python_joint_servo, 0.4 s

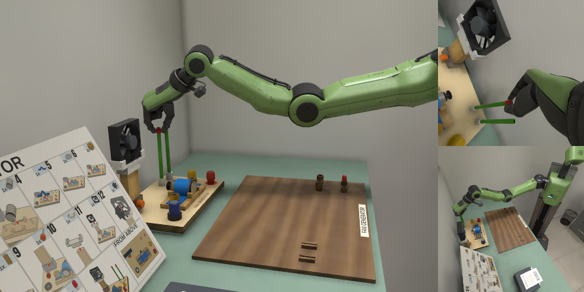R joints 67 37 49 -76 -17, 641 -603 187, -11 -41 -90, 94 -35 4, 3, tips 15 34 125, 16 60 125, 7 45 62, -10 43 55. Torso joints 636. Base. Camera 976 424 428, -43 -86 -27, -89 46 -3
arm.servo_j([1.167, 0.647, 0.859, -1.329, -0.295])
arm.gripper.move(0.003)
arm.move_thumb(0.015, 0.034, 0.125)
arm.move_index(0.016, 0.060, 0.125)
arm.move_middle(0.007, 0.045, 0.062)
arm.move_ring(-0.010, 0.043, 0.055)
torso.move(0.636)
base.move(0.000, 0.000, 0.000)

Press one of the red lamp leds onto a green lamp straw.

arm.servo_j([1.167, 0.648, 0.858, -1.329, -0.294])
arm.gripper.move(0.014)
arm.move_thumb(0.015, 0.026, 0.125)
arm.move_index(0.015, 0.068, 0.125)
arm.move_middle(0.007, 0.042, 0.066)
arm.move_ring(-0.010, 0.042, 0.060)
